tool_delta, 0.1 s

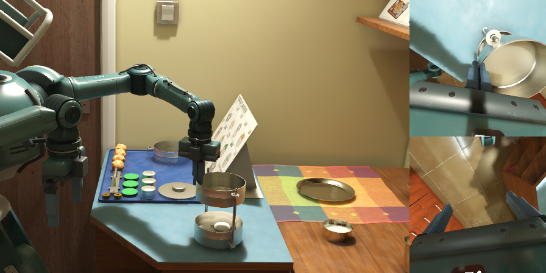R -264 522 1093, 1 100 1, 18 -1 98, 110. L 11 628 1531, 0 100 0, 95 0 -32, 2. Base. Camera 797, 1 31 95, 100 -5 0

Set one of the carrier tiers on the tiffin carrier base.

R500500500 L500500511500500500498 B500500500
